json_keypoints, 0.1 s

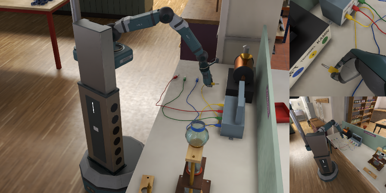R 485 -479 830, 69 5 -72, -66 -38 -65, 5, tips 15 32 124, 16 58 126, 6 45 63. Base. Camera -1240 -1388 1970, 63 55 -54, 65 -76 -2
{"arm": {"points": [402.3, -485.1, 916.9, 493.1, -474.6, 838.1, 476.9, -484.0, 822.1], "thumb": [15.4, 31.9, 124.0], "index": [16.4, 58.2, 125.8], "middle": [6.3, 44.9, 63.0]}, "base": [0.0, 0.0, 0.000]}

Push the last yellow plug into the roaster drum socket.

{"arm": {"points": [412.5, -505.7, 911.1, 502.1, -500.1, 830.9, 488.5, -506.7, 817.8], "thumb": [16.4, 40.1, 122.0], "index": [17.4, 49.8, 123.1], "middle": [6.3, 44.9, 62.9]}, "base": [-0.1, 0.0, 0.000]}
